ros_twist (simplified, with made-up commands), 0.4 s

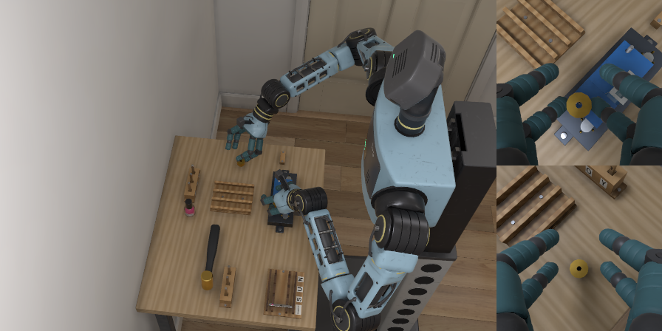R 462 -216 79, 48 43 -77, 67 -75 0, 36, tips 19 -26 131, 19 26 131, -19 30 131, -19 -30 131. L 342 -55 85, 41 -48 -77, -76 -65 0, 37, tips 19 26 131, 19 -26 131, -19 -18 130, -19 18 130. Base. Camera 357 877 1606, 4 -56 -82, -100 -7 0

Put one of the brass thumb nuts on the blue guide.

right_twist: {linear: {x: 0.000, y: 0.000, z: 0.000}, angular: {x: 0.00, y: 0.00, z: 0.00}}
right_gripper: {position: 0.036}
right_thumb: {thumb_x: 0.000, thumb_y: 0.000, thumb_z: 0.000}
right_index: {index_x: 0.000, index_y: 0.000, index_z: 0.000}
right_middle: {middle_x: 0.000, middle_y: 0.000, middle_z: 0.000}
right_ring: {ring_x: 0.000, ring_y: 0.000, ring_z: 0.000}
left_twist: {linear: {x: 0.000, y: -0.004, z: -0.008}, angular: {x: 0.00, y: 0.00, z: 0.00}}
left_gripper: {position: 0.036}
left_thumb: {thumb_x: 0.000, thumb_y: 0.000, thumb_z: 0.000}
left_index: {index_x: 0.000, index_y: 0.000, index_z: 0.000}
left_middle: {middle_x: 0.000, middle_y: 0.000, middle_z: 0.000}
left_ring: {ring_x: 0.000, ring_y: 0.000, ring_z: 0.000}
cmd_vel: {linear: {x: 0.000, y: 0.000}, angular: {z: 0.000}}
